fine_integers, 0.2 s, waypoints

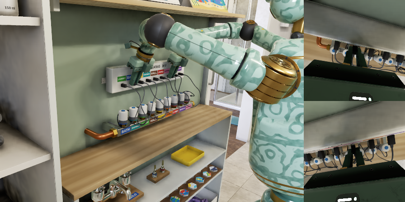R 636 -100 263, 40 0 -92, 1 -100 0, 11. L 642 160 265, 41 0 -91, 1 -100 0, 13. Base. Camera -116 923 515, 62 -73 -30, -75 -66 5
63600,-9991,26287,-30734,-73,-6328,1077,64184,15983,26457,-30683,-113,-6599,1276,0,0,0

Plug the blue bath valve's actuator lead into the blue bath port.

64997,-9964,26335,-30655,-64,-6727,532,65388,16021,26408,-30630,-120,-6916,700,0,0,0
